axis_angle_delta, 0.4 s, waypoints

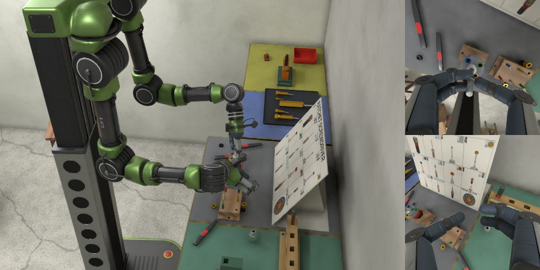R 520 -200 1102, 70 32 -64, 42 -91 0, 23, tips 0 -21 130, 12 20 130, -12 20 130. L 473 82 1006, 1 4 -100, 17 -98 -3, 4, tips 0 11 129, 12 -9 130, -12 -10 130. Base. Camera 424 -1361 2223, -4 78 -62, 100 4 -2

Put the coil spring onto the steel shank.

right position: 0.0 0.0 0.0; thumb: 0.0 0.0 0.0; index: 0.0 0.0 0.0; middle: 0.0 0.0 0.0
left position: 0.0 0.0 -3.1; rotation: 0.29 0.96 -0.01 0.1; gripper: 0.0; thumb: 0.0 -0.2 -0.1; index: 0.0 0.2 -0.1; middle: 0.0 0.2 -0.1
base: 0.0 0.0 0.0
